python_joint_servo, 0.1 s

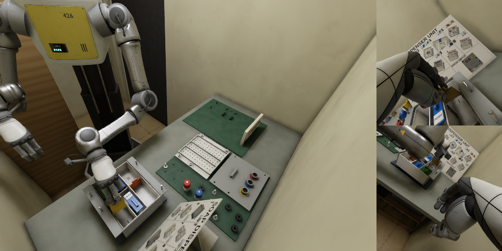R joints 9 19 -25 131 24 -86 2, 505 -124 177, 7 6 -100, 76 64 9, 33, tips 14 26 135, 25 75 135, 6 76 135, -11 76 131. L joints 30 16 -43 80 -31 -76 81, 730 182 135, 39 24 -89, -79 -41 -45, 1, tips 17 -41 134, 26 -58 135, 7 -59 135, -11 -46 60. Torso joints 881. Base. Camera 1049 342 752, -71 19 -67, 20 98 6
right.servo_j([0.149, 0.326, -0.431, 2.289, 0.425, -1.493, 0.037])
right.gripper.move(0.033)
right.move_thumb(0.014, 0.026, 0.135)
right.move_index(0.025, 0.075, 0.135)
right.move_middle(0.006, 0.076, 0.135)
right.move_ring(-0.011, 0.076, 0.131)
left.servo_j([0.519, 0.282, -0.759, 1.396, -0.544, -1.333, 1.418])
left.gripper.move(0.001)
left.move_thumb(0.017, -0.041, 0.134)
left.move_index(0.026, -0.058, 0.135)
left.move_middle(0.007, -0.059, 0.135)
left.move_ring(-0.011, -0.046, 0.060)
torso.move(0.881)
base.move(0.000, 0.000, 0.000)

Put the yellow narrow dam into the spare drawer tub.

right.move_thumb(0.015, 0.026, 0.135)
right.move_middle(0.006, 0.075, 0.135)
left.servo_j([0.561, 0.199, -0.736, 1.287, -0.594, -1.446, 1.483])
left.gripper.move(0.000)
left.move_thumb(0.014, -0.062, 0.126)
left.move_index(0.023, -0.047, 0.131)
left.move_middle(0.006, -0.051, 0.131)
